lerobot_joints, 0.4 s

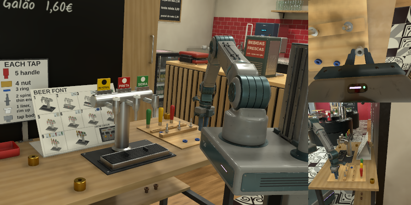R joints 94 66 -4 72 6 43 -40, -3 -623 40, 1 0 -100, -87 -50 -1, 27. Torso joints 565. Base. Camera 531 971 581, -15 -96 -24, -99 14 6
{"j1.pos": 93.6, "j2.pos": 65.9, "j3.pos": -4.0, "j4.pos": 71.6, "j5.pos": 6.1, "j6.pos": 42.7, "j7.pos": -39.5, "grip.pos": 25, "t1.pos": 565.2, "forward.pos": 0.0, "left.pos": 0.0, "turn_left.pos": 0.0}

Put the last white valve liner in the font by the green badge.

{"j1.pos": 90.8, "j2.pos": 57.6, "j3.pos": -4.5, "j4.pos": 80.6, "j5.pos": 6.2, "j6.pos": 42.1, "j7.pos": -37.6, "grip.pos": 0, "t1.pos": 565.2, "forward.pos": 0.0, "left.pos": 0.0, "turn_left.pos": 0.0}
